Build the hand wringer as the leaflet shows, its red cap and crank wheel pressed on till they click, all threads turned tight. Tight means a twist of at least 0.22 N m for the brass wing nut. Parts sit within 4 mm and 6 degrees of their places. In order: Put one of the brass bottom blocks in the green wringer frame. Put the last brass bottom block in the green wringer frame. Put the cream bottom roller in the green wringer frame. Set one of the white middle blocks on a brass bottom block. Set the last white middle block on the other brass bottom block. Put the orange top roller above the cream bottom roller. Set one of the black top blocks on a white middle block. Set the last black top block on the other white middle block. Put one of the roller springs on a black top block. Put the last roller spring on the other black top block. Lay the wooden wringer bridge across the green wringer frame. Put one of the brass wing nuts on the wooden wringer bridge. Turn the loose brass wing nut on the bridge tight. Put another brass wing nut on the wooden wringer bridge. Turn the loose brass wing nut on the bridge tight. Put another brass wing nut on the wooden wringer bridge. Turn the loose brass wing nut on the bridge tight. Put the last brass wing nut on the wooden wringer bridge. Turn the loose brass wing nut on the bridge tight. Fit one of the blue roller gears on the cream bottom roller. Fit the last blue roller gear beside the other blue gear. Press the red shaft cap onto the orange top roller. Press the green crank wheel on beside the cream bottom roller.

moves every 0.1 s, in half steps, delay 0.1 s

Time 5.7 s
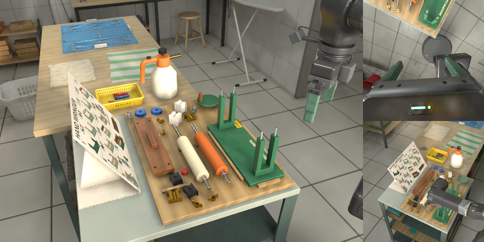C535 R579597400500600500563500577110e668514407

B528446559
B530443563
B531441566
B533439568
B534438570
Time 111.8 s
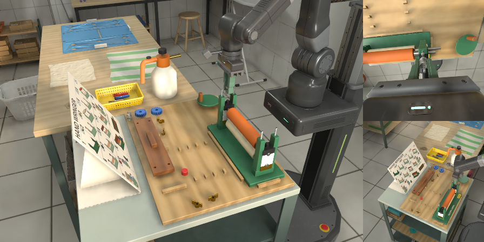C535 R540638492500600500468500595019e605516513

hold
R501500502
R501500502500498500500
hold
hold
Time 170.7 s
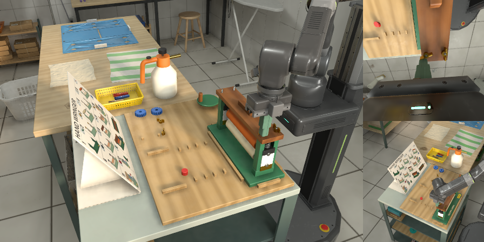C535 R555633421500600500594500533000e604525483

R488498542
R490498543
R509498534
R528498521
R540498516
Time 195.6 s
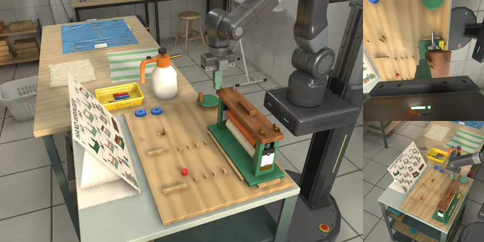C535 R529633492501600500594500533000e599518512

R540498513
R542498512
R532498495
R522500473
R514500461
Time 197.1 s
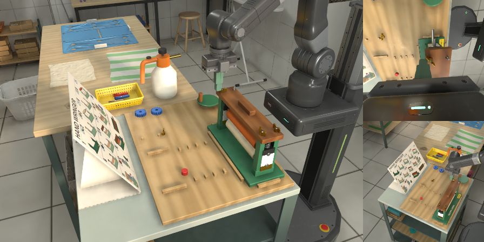C535 R529633490500600500594500533000e599518512

R527500519
R524500509
R515498505
R505498501
hold
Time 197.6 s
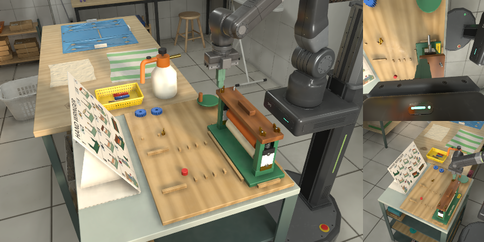C535 R532633494500600500594500533000e602517514

hold
hold
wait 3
R519500505
R535500508
R534498494
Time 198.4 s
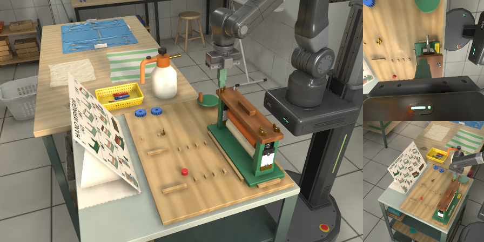C535 R535633495500600500594499533000e603516514

R522498473
R514500461
R512500461
R493498469
R473498481
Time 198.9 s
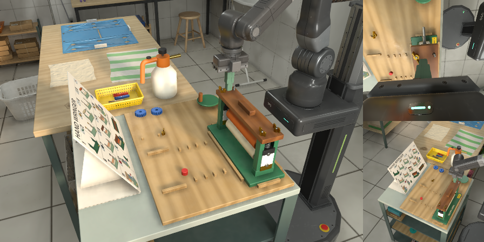C535 R539633488500600501594500533000e607516514

R462500487
R460500491
R470500508
R481498527
R488498539
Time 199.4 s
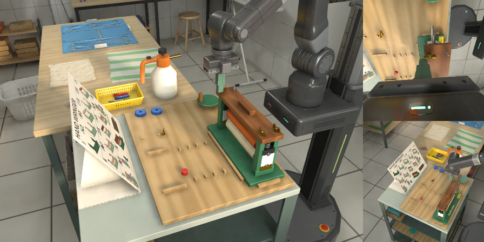C535 R531633486501600500594499533000e600518511

R489498541
R508500533
R528500521
R541498515
R545498513
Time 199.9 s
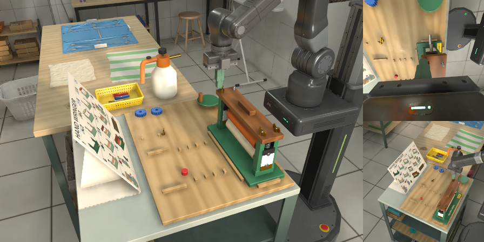C535 R532633494500600500594500533000e602517514

R534498494
R519500473
R514500461
R512500461
R493498469
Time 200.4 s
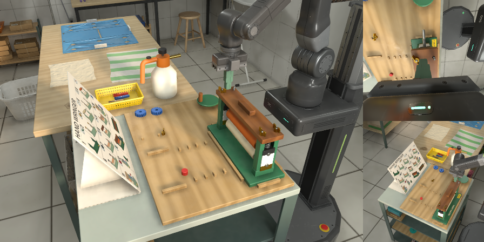C535 R539633491500600500594500533000e607516515

R473500481
R461500486
R461500488
R471500506
R484496521
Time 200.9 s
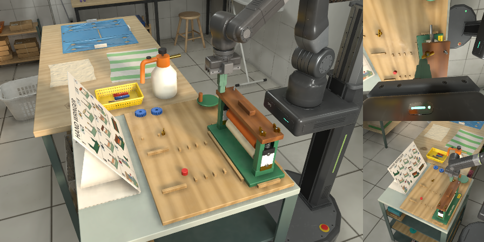C535 R532633485501600500594499533000e601517510

R494486522
R500478512500498500500
R509478511500486500500
R518488510500472500532
R519496509501466502500
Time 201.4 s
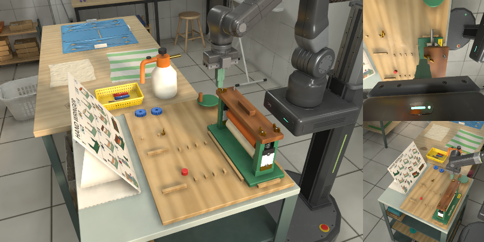C535 R531629489501600500592500540000e602517512

R518500510501468502500
R511500507500480500500
hold
hold
hold
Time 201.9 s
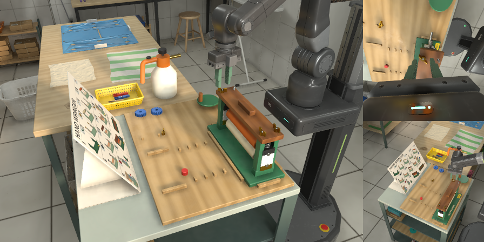C535 R534629490500600500583500556032e605516514

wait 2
R502500499500490500500
R502500499500480500500
R500500500500472500500
R501500502498466501500
R501500502498462501500
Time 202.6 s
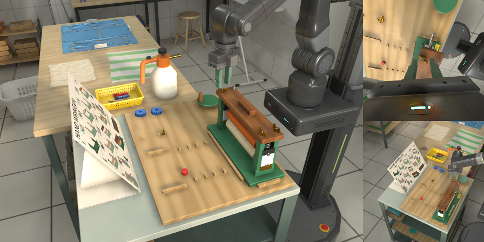C535 R534629490500600500577500564032e605516514

R501500502500464500500
R500502500500470500500
R500504500500476500500
R501512502500486500500
R501520502
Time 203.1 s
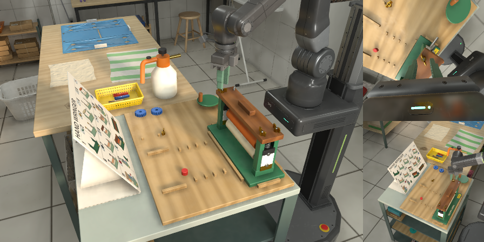C535 R534630490500600500551500586032e605516514

R503524501
R503524501500500500500
R500516500
R500504500
hold
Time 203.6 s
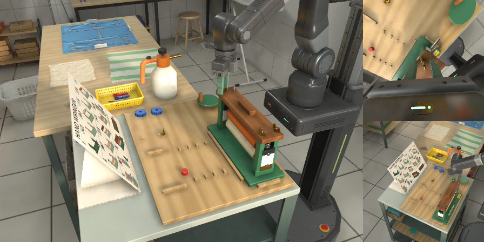C535 R534635490500600500549500587032e601517512

R503498501500500500468
hold
hold
hold
hold
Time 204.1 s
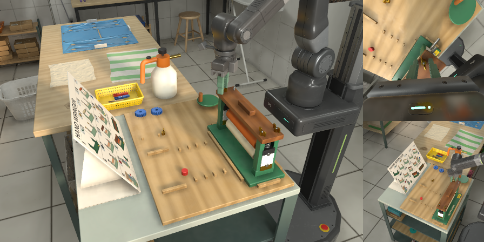C535 R534635490500600500550500587015e601517512

hold
R501500502500508500500
R500500500500544500500
R500500500500582500500
R501500502500600500500
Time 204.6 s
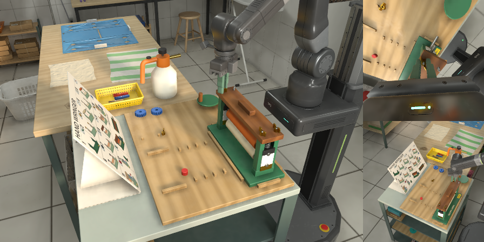C535 R534635490500600500568500574013e601517512

R501498502500604500500
R501498502501606502500
R500498500501600502500
R500498500500564500500
R500498500500526500500
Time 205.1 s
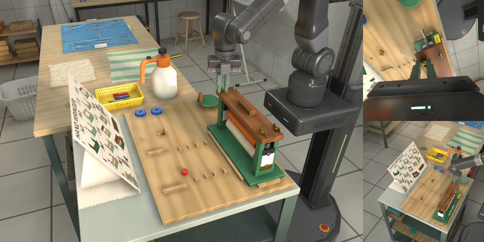C535 R534635490500600500600500500013e601517512

hold
hold
R500498500498506501511
hold
hold
R501498502500504500500
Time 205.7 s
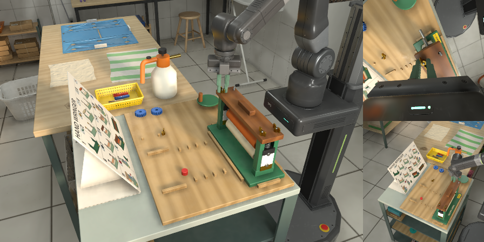C535 R534635490500600500600500490013e601517512

hold
R503500501
R502496499
R500476500
R491456501500502500503
